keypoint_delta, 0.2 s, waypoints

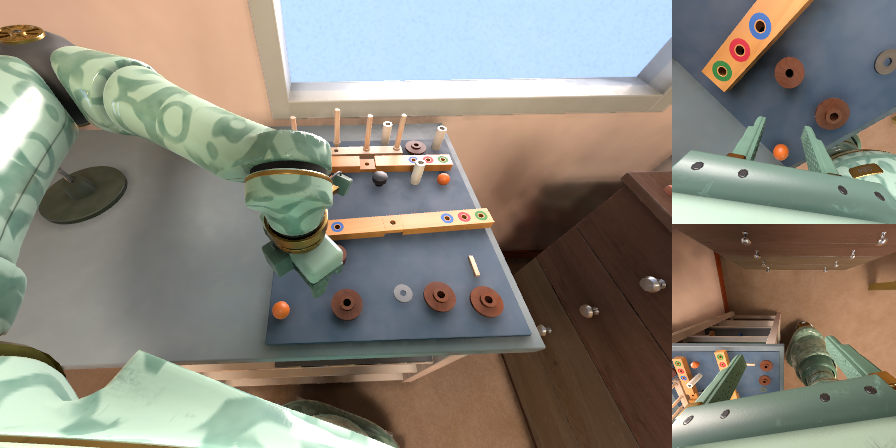R 431 173 87, 0 100 0, 26 0 -96, 110. L -46 379 178, -2 100 0, 65 1 -76, 51. Base. Head 18 54. Camera 430, 0 81 59, 100 0 0

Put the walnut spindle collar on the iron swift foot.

R499499500 L502500502500499501500499500 B500500500
